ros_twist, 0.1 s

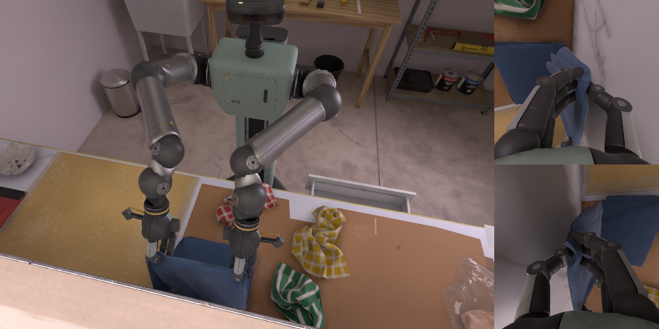R 774 -121 1169, 43 -1 -90, -90 0 -43, 6, tips 0 -11 144, 23 1 144, 0 13 147, -23 6 146. L 770 103 1171, 43 -1 -90, 90 -1 43, 6, tips 0 19 144, 23 2 146, 0 -5 148, -23 -2 145. Base. Camera 1030 170 1979, -60 -12 -79, -20 98 1

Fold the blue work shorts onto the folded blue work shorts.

right_twist: {linear: {x: 0.073, y: -0.003, z: -0.033}, angular: {x: -0.01, y: -0.10, z: -0.03}}
right_gripper: {position: 0.000}
right_thumb: {thumb_x: 0.000, thumb_y: 0.000, thumb_z: 0.000}
right_index: {index_x: 0.000, index_y: 0.000, index_z: 0.000}
right_middle: {middle_x: 0.000, middle_y: 0.000, middle_z: 0.000}
right_ring: {ring_x: 0.000, ring_y: 0.000, ring_z: 0.000}
left_twist: {linear: {x: 0.073, y: -0.002, z: -0.036}, angular: {x: 0.04, y: -0.04, z: -0.01}}
left_gripper: {position: 0.000}
left_thumb: {thumb_x: 0.000, thumb_y: 0.000, thumb_z: 0.000}
left_index: {index_x: 0.000, index_y: 0.000, index_z: 0.000}
left_middle: {middle_x: 0.000, middle_y: 0.000, middle_z: 0.000}
left_ring: {ring_x: 0.000, ring_y: 0.000, ring_z: 0.000}
cmd_vel: {linear: {x: 0.000, y: 0.000}, angular: {z: 0.00}}
